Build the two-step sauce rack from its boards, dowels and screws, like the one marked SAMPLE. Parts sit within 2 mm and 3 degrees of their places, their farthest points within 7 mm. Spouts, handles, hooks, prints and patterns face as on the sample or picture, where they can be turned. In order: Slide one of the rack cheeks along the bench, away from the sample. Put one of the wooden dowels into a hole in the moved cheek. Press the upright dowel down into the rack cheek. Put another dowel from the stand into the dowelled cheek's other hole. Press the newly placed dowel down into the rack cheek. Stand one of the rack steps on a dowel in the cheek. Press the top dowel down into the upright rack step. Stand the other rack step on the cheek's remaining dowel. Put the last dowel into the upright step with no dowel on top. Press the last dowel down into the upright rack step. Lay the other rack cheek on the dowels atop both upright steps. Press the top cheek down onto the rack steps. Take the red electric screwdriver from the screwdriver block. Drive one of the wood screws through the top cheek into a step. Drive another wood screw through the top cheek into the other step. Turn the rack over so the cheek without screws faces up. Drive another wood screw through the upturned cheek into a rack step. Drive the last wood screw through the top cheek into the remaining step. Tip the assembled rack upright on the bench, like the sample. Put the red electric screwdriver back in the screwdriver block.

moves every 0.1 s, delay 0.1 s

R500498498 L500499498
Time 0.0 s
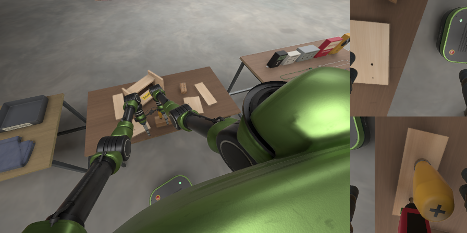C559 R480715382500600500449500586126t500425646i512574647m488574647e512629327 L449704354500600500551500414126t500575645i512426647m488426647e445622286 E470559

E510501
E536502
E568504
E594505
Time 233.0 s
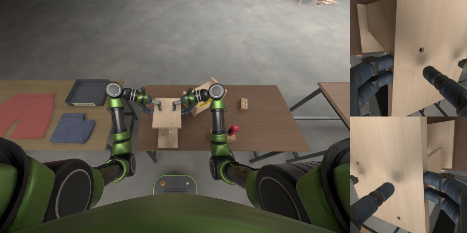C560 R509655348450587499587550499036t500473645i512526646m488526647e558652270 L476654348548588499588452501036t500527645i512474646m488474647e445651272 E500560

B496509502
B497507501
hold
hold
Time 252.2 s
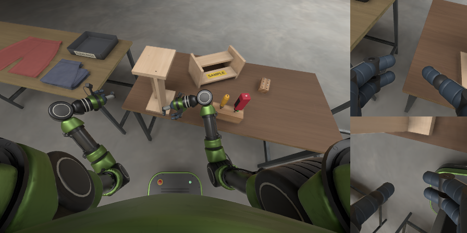C560 R494656342449586500586551501036t500473645i512526647m488527647e554652265 L411633362501552585600499500034t500526645i512475647m488476646e437653259 E500560

R501515499e500520502 L500515499e498520503
R501510499e500513502 L501510499e499513502
hold
hold
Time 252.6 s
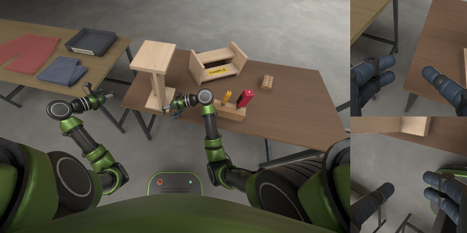C560 R495655342449586500586551501036t500473645i512526647m488527647e554653266 L411632362501552585600499500034t500526645i512475647m488476646e437653260 E500560

L501500499
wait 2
R505500498502501500500t500492500i500507500m500507500
R512499497504501501500t500486500i500514500m500513500
R526497494509502501500
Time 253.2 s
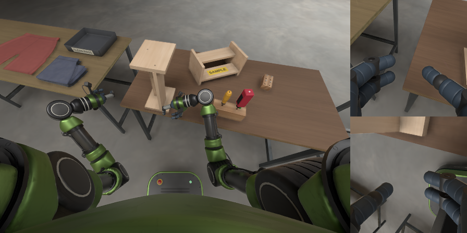C560 R496655341449586502586551502054t500464646i512535647m488535647e555653264 L411632362501552585600499500034t500526645i512475647m488476646e437654260 E500560

R539496492513504502500
R552494489517505502500
R561493488520506502500
R567491487522506501500
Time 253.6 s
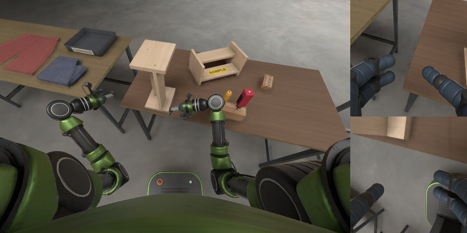C560 R510654339448583517585552506063t500459645i512540647m488539647e558655254 L411632362501552585600499500034t500526645i512475647m488476646e436654260 E500560

R569490486522507501500
R569488486522507500500
R568486486521507499500
R568484486521507498500
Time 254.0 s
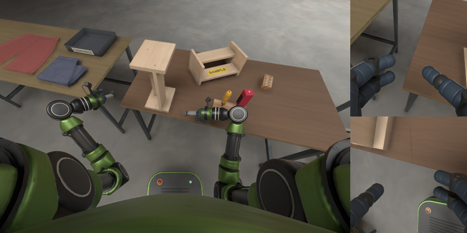C560 R534649336449575543585551512063t500459645i512540647m488539647e558655241 L411632362501552585600499500034t500526645i512475647m488476646e436654260 E500560

R568483486520507497500
R568483487520508496500
R568482488520508495500
R567481489521508494500
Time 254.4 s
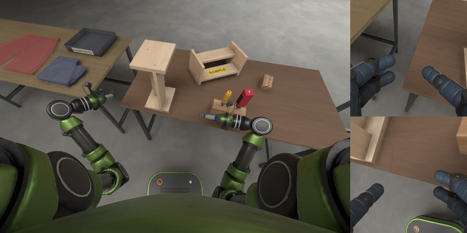C560 R552644333455566560588545515063t500459645i512540647m488539647e553655236 L411632362501552585600499500034t500526645i512475647m488476646e436654260 E500560

R566480491521509493500
R563481493521509493500
R559481495521510492500
R554483498521510491500
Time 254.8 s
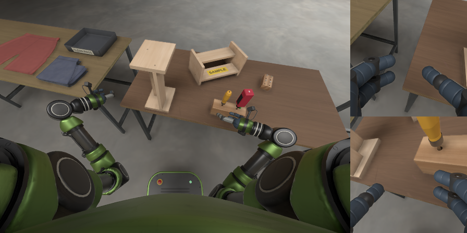C560 R572638331466553577592536516063t500459645i512540647m488539647e552655239 L411632362501552585600499500034t500526645i512475647m488476646e436654260 E500560

R548485501521510490500
R541488504521510489500
R535491506520511488500
R528493509519511487500
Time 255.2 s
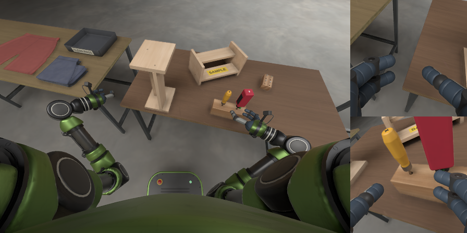C560 R586634332480537591597522513063t500459645i512540647m488539647e551655240 L411632362501552585600499500034t500526645i512475647m488476646e436654260 E500560

R523495511519511487500
R518496512517510487500
R514498512515509488500
R509499509511507490500
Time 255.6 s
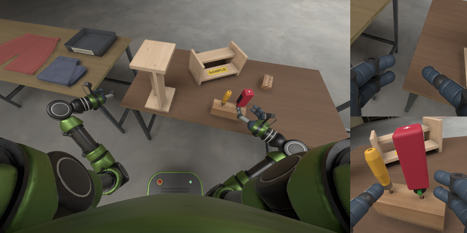C560 R593632337495519598600505504063t500459645i512540647m488539647e548655238 L411632362501552585600499500034t500526645i512475647m488476646e436654260 E500560

R506500507508505493500
hold
hold
hold
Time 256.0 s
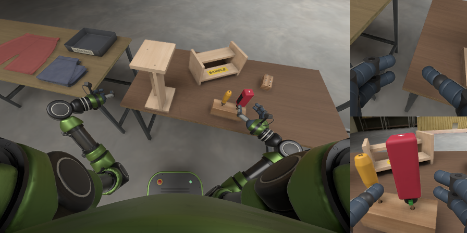C560 R595632338499514599600500501063t500459645i512540647m488539647e547654237 L411632362501552585600499500034t500526645i512475647m488476646e436654260 E500560

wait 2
R500499503
R500500508501500500500
R500501515
R499503521
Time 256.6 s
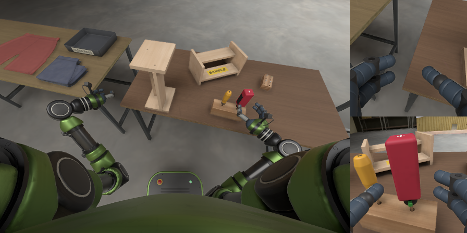C560 R595632341500514599600500500063t500459645i512540647m488539647e548655237 L411632362501552585600499500034t500526645i512475647m488476646e436654260 E500560

R499503524
R500503525
R500502521
R500502515
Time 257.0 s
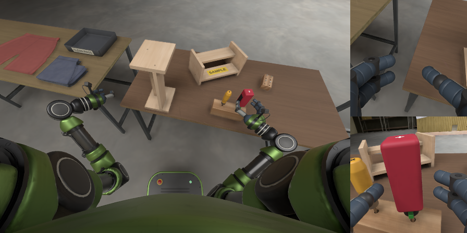C560 R594633348500514599600500500063t500459645i512540647m488539647e552655239 L411632362501552585600499500034t500526645i512475647m488476646e436654260 E500560

R500501509
hold
hold
Rt500504500i500496500m500496500
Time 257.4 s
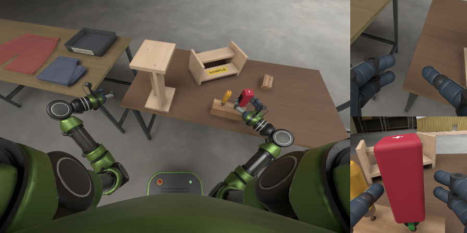C560 R594633351500514599600500500063t500459645i512540647m488539647e553655240 L411632362501552585600499500034t500526645i512475647m488476646e436654260 E500560

R500499499t500505500i500495500m500495500
Rt500505500i500495500m500495500
Rt500505500i500495500m500495500
Rt500505500i500495500m500495500
